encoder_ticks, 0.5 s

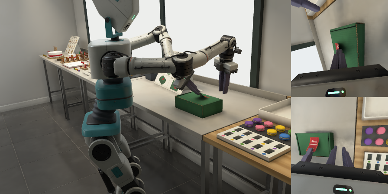R joints 88 21 -73 56 89 -95 19, 607 -138 162, 2 20 -98, 28 -94 -19, 22. L joints 108 -6 -116 96 69 -88 40, 510 5 119, 63 31 -71, -64 -31 -70, 0. Torso joints 353. Base. Camera 74 -1456 582, 9 95 -30, 99 -11 -6
3053,2289,1215,2685,3056,967,2261,22,3277,1982,723,3144,2834,1051,2506,0,353,0,0,2048

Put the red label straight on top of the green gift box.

3053,2289,1215,2685,3056,967,2261,22,3242,1933,681,3143,2786,1028,2574,0,353,0,0,2048
